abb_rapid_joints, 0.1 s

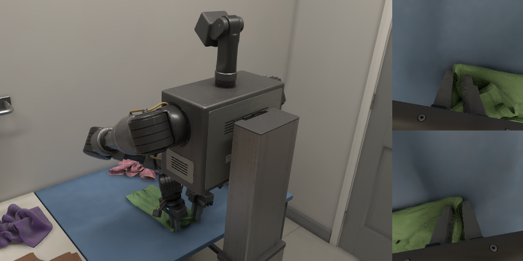R joints 65 0 -128 126 -64 -48 123, 204 -60 817, 1 16 -99, -100 5 0, 16. L joints 65 -2 -126 123 -64 -44 117, 209 40 817, 0 -15 -99, 100 -5 0, 16. Torso joints 840. Base. Camera -666 824 1755, 65 -64 -41, -69 -72 4
T_ROB_R: MoveAbsJ [64.9,0.1,-127.7,125.6,-63.9,-47.5,123.5], vmax, fine, tool0;
T_ROB_R: g_MoveTo 15.8;
T_ROB_L: MoveAbsJ [65.3,-2.0,-126.1,122.7,-63.8,-44.1,117.4], vmax, fine, tool0;
T_ROB_L: g_MoveTo 15.6;
Set_torso [839.7];
Set_base [0.0,0.0,0.0];

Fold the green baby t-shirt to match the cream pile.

T_ROB_R: MoveAbsJ [64.8,0.7,-127.4,124.9,-63.4,-47.2,122.6], vmax, fine, tool0;
T_ROB_R: g_MoveTo 10.9;
T_ROB_L: MoveAbsJ [65.3,-1.4,-126.0,122.2,-63.1,-43.9,116.0], vmax, fine, tool0;
T_ROB_L: g_MoveTo 10.6;
Set_base [0.1,0.0,0.0];
